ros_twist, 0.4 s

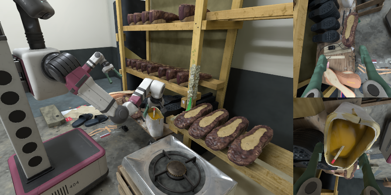R 499 -295 85, 20 32 -93, -85 53 0, 100. L 556 169 200, 22 -61 -76, -97 -4 -24, 90. Camera -128 -866 558, 65 65 -40, 70 -71 -2

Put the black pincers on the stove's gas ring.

right_twist: {linear: {x: 0.069, y: 0.067, z: 0.100}, angular: {x: -0.14, y: -0.01, z: 0.08}}
right_gripper: {position: 0.060}
left_twist: {linear: {x: 0.000, y: 0.000, z: 0.000}, angular: {x: 0.00, y: 0.00, z: 0.00}}
left_gripper: {position: 0.090}
